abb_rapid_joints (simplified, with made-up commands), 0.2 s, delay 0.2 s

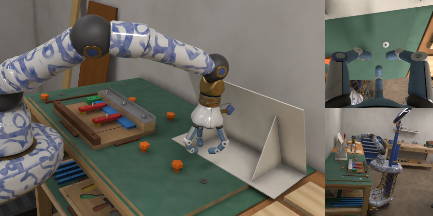R joints 63 52 47 72 142 -72 -73, 506 -344 106, -2 0 -100, -54 -84 1, 36, tips 0 -27 133, 23 13 132, -23 13 133. Torso joints 530. Base. Camera -133 -915 593, 59 71 -39, 79 -61 8
MoveAbsJ [62.8,52.4,47.0,72.1,141.7,-71.9,-72.8], v10, fine, tool0;
g_MoveTo 36.3;
Set_thumb [0.0,-26.5,132.6];
Set_index [22.7,12.6,132.4];
Set_middle [-22.5,13.0,132.7];
Set_torso [529.6];
Set_base [0.0,0.0,0.0];

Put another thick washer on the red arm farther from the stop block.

MoveAbsJ [63.2,55.4,46.0,69.4,140.3,-71.0,-74.9], v60, fine, tool0;
g_MoveTo 36.5;
Set_thumb [0.0,-26.5,132.8];
Set_index [22.8,12.6,132.3];
Set_middle [-22.6,13.0,132.6];
